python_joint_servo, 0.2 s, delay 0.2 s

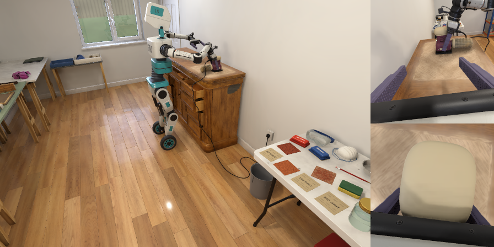R joints 75 46 -68 95 -115 86 45, 583 -244 977, 37 1 -93, 1 -100 -1, 98. L joints 103 48 -115 69 -1 61 -93, 594 151 1123, 16 -94 -31, -99 -17 -1, 128. Torso joints 386. Base. Camera -571 -2288 1669, 30 80 -52, 93 -37 -4
right.servo_j([1.311, 0.794, -1.193, 1.666, -2.002, 1.506, 0.791])
right.gripper.move(0.098)
left.servo_j([1.804, 0.841, -2.009, 1.197, -0.017, 1.069, -1.618])
left.gripper.move(0.128)
torso.move(0.386)
base.move(0.000, 0.000, 0.000)

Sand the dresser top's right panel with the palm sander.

right.servo_j([1.260, 0.855, -1.206, 1.767, -1.999, 1.501, 0.831])
right.gripper.move(0.088)
left.servo_j([1.803, 0.833, -2.009, 1.187, -0.017, 1.072, -1.615])
torso.move(0.385)
